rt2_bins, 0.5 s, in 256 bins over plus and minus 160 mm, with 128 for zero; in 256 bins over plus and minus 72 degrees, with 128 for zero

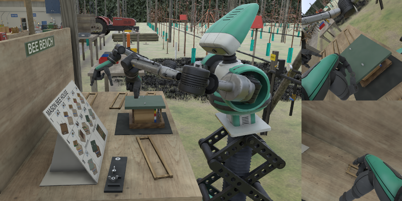R 709 -222 173, 1 25 -97, 100 -1 0, 69, tips 15 -11 123, 15 102 125, 6 43 75, -10 40 66, -21 39 60. L 508 21 161, 0 0 -100, 12 99 0, 6, tips 18 -31 106, 18 -61 108, 6 -44 65, -10 -41 58, -22 -41 52. Base. Camera 500 1271 547, -4 -95 -30, -100 5 0

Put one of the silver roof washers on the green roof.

0 128 128 128 128 128 128 73 128 128 128 128 128 128 128 128 128 128 128 128 128 128 128 108 30 130 127 127 89 255 128 128 128 128 128 128 128 128 128 128 128 128 128 128 128 128 128 128
